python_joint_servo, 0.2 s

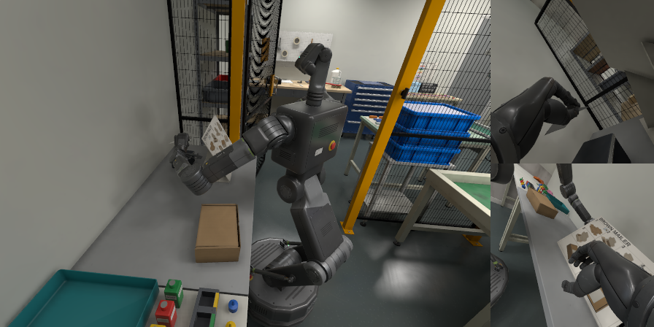R joints 97 50 -128 98 -10 41 73, 394 -125 930, -4 37 -93, -9 92 37, 40, tips 15 19 125, 21 74 125, 4 74 125, -12 75 122, -28 77 109. L joints 34 48 -44 75 14 29 44, 614 256 987, 73 -52 -44, -36 25 -90, 0, tips 14 -40 124, 23 -49 125, 6 -52 125, -10 -43 56, -22 -42 51. Torso joints 345. Base. Camera -482 803 1523, 63 -59 -49, -66 -75 5
right.servo_j([1.698, 0.865, -2.242, 1.705, -0.182, 0.719, 1.277])
right.gripper.move(0.040)
right.move_thumb(0.015, 0.019, 0.125)
right.move_index(0.021, 0.074, 0.125)
right.move_middle(0.004, 0.074, 0.125)
right.move_ring(-0.012, 0.075, 0.122)
right.move_little(-0.028, 0.077, 0.109)
left.servo_j([0.594, 0.841, -0.770, 1.315, 0.246, 0.508, 0.761])
left.gripper.move(0.000)
left.move_thumb(0.014, -0.040, 0.124)
left.move_index(0.023, -0.049, 0.125)
left.move_middle(0.006, -0.052, 0.125)
left.move_ring(-0.010, -0.043, 0.056)
left.move_little(-0.022, -0.042, 0.051)
torso.move(0.345)
base.move(0.000, 0.000, 0.000)

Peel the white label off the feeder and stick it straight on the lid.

right.servo_j([1.699, 0.865, -2.243, 1.708, -0.183, 0.717, 1.278])
right.move_thumb(0.015, 0.020, 0.125)
right.move_index(0.021, 0.073, 0.126)
right.move_ring(-0.013, 0.075, 0.122)
left.servo_j([0.539, 0.888, -0.736, 1.366, 0.266, 0.517, 0.751])
left.move_thumb(0.016, -0.053, 0.119)
left.move_index(0.022, -0.043, 0.123)
left.move_middle(0.006, -0.046, 0.121)
left.move_ring(-0.011, -0.043, 0.055)
left.move_little(-0.021, -0.041, 0.052)
